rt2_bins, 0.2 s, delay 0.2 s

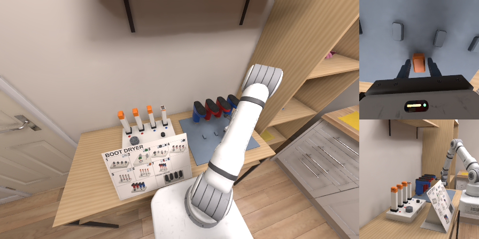R 397 -374 40, 0 0 -100, 23 -97 0, 45. Base. Head -17 47. Camera 0 126 792, 65 -20 -73, -29 -96 0

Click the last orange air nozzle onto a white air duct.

0 128 128 128 128 128 128 219 128 128 128 128 128
